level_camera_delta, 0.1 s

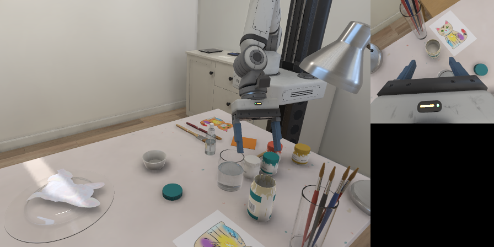R 188 316 533, 7 83 -56, -99 1 -12, 86. Camera 473, 0 43 90, 100 -1 0

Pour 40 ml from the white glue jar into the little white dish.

R502521477500501501500
